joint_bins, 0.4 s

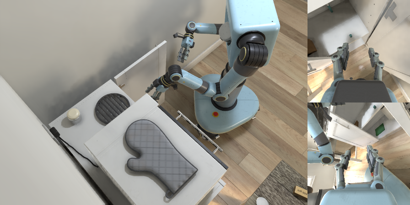R joints -11 6 116 -104 76 -21, 341 -53 660, 23 93 -30, 45 -37 -81, 46. L joints 18 -2 121 -11 -91 8, 547 268 726, 61 15 -78, 22 -98 -2, 56. Torso joints 260. Camera 473 1041 2005, 3 -50 -87, -100 -3 -1

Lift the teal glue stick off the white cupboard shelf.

129 129 132 129 127 127 113 131 129 133 129 125 128 138 102
